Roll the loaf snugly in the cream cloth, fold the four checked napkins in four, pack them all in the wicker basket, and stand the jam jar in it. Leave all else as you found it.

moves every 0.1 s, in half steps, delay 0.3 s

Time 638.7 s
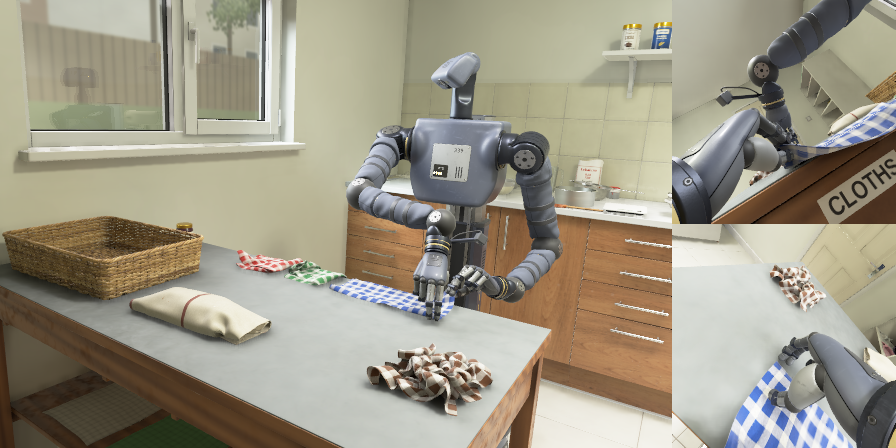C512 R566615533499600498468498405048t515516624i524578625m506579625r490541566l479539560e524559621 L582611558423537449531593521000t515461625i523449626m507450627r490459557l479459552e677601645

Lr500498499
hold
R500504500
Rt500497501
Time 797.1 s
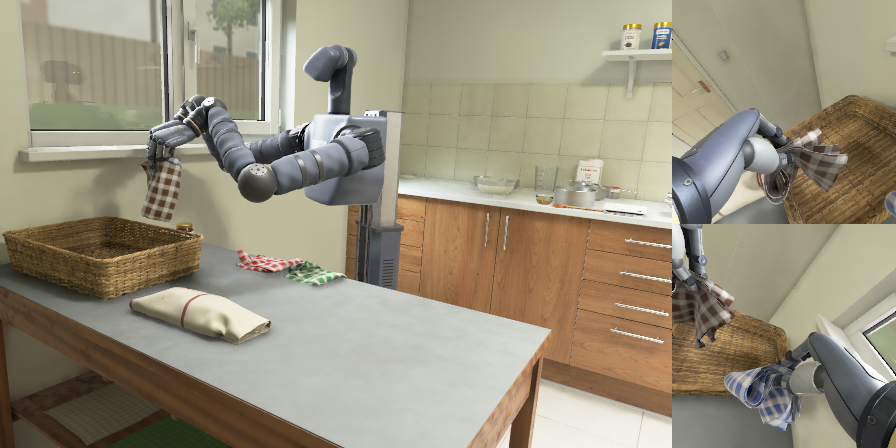C512 R365541644486598484421480443000t514537626i525550626m506553626r490543556l478542551e403548729 L381541591463593506562520576000t515465626i524451625m507450627r490457556l478458551e456545553

hold
L496512502
L492528504
L486544508
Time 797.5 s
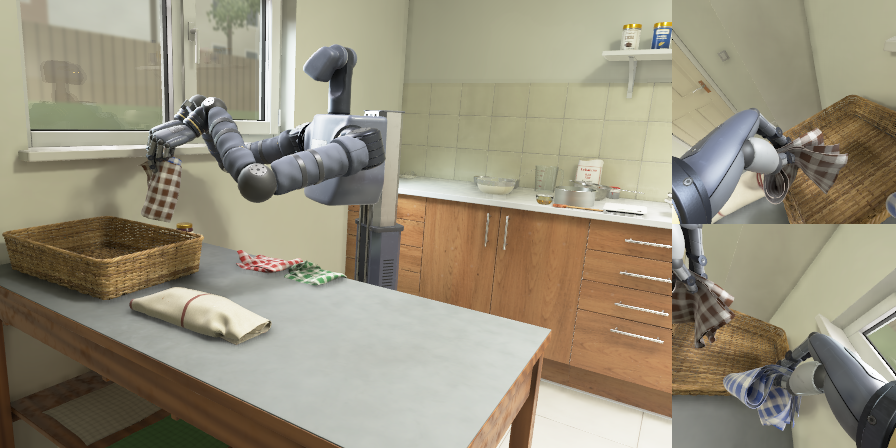C512 R365541644486598484421480443000t514537626i525550626m506553626r490543556l478542551e403548729 L381541591463593506562520576000t515465626i524451625m507450627r490457556l478458551e456545553

L484554510
L482560512
L482562510500502500500
L484560508502502500500
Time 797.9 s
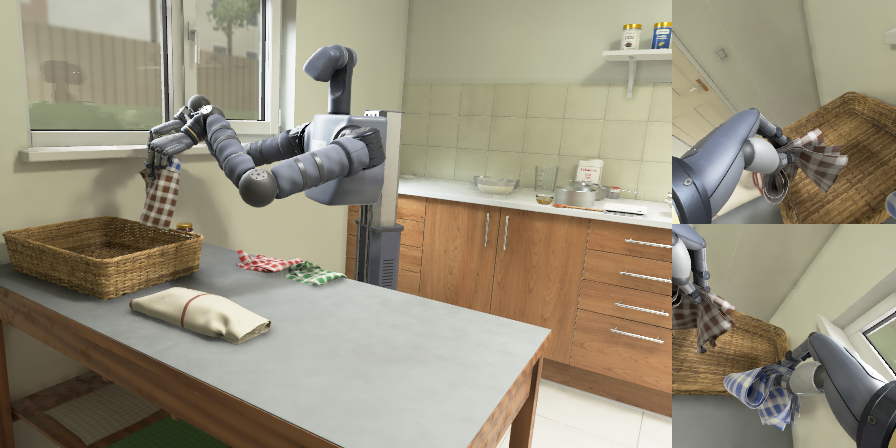C512 R365541644486598484421480443000t514537626i525550626m506553626r490543556l478542551e403548729 L379548592463593506562520576000t515465626i524451625m507450627r490457556l478458551e456548553

L486558502504500500500e510524502
L488558500506500498500e512522500
L490556496508500496500e512522500
L490550490508500496500
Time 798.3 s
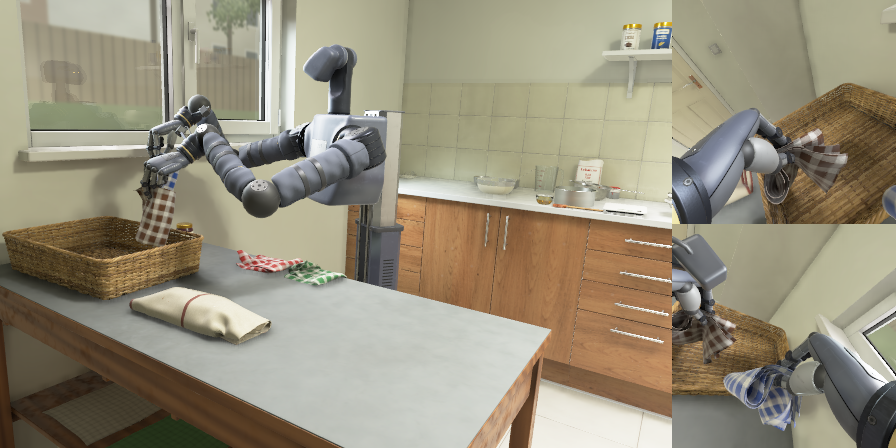C512 R365541644486598484421480443000t514537626i525550626m506553626r490543556l478542551e403548729 L375561594464593507563519575000t515465626i524451625m507450627r490457556l478458551e458555555

L488542482506500496500
L483534474504500498500
L481528470504500498500
L481524468504500498500
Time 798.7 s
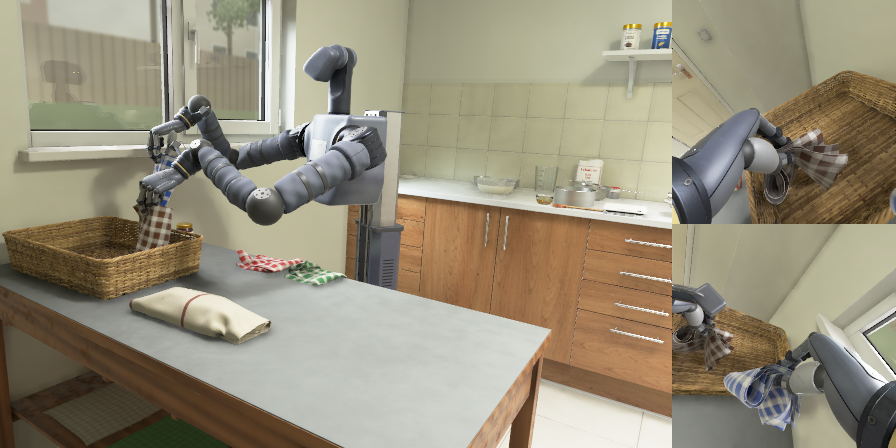C512 R365541644486598484421480443000t514537626i525550626m506553626r490543556l478542551e403548729 L372573593467593512563513576000t515465626i524451625m507450627r490457556l478458551e461560555

L481522468
L481522468
L481520470
L483520470
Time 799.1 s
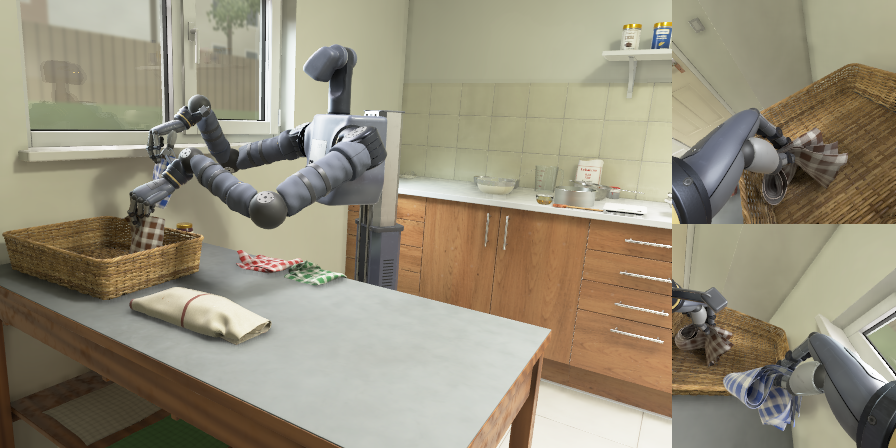C512 R365541644486598484421479443000t514537626i525550626m506553626r490543556l478542551e403548729 L368579587468594514564510576000t515465626i524451625m507450627r490457556l478458551e463561554

L483520472
L487516476
L492512482
L496506490
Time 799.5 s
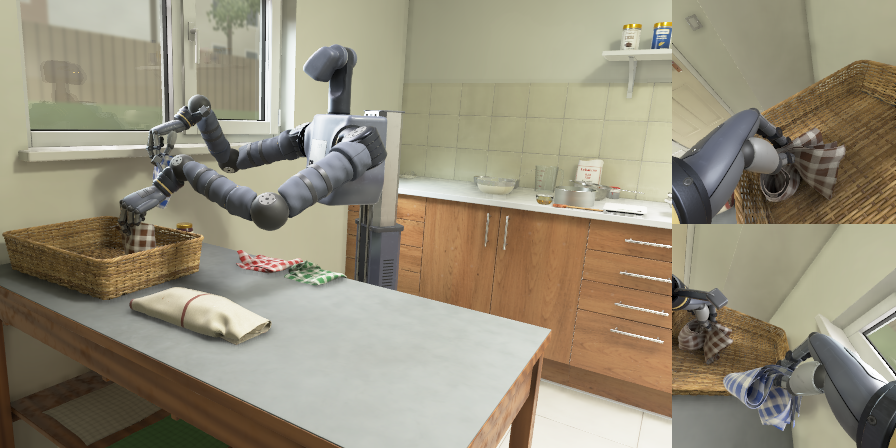C512 R365541644486598484421479443000t514537626i525550626m506553626r490543556l478542551e403548729 L365583581468594514564510576000t515465626i524451625m507450627r490457556l478458551e464562553

hold
hold
hold
hold
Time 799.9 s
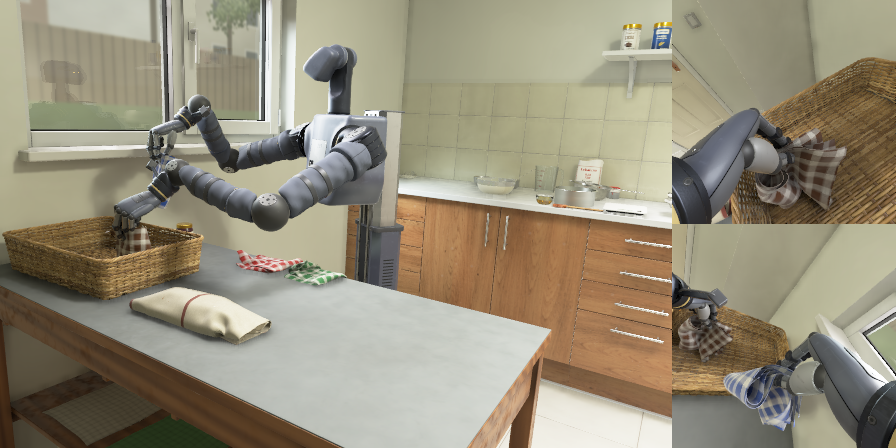C512 R365541644486598484421480443000t514537626i525550626m506553626r490543556l478542551e403548729 L362586577468594515564510576000t515465626i524451625m507450627r490457556l478458551e464563553

hold
hold
hold
hold
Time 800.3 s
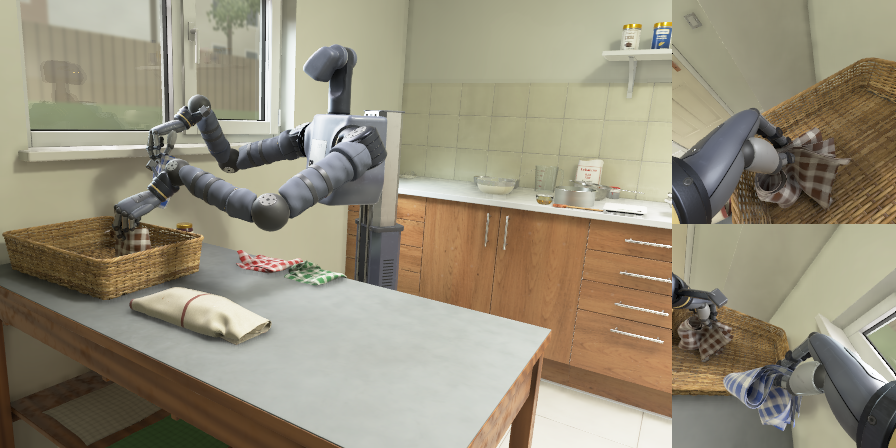C512 R365541644486598484421480443000t514537626i525550626m506553626r490543556l478542551e403548729 L362586577468594514564510576000t515465626i524451625m507450627r490457556l478458551e464563553

hold
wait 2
L496506494500500498500
L492514488
L488520480498500496500
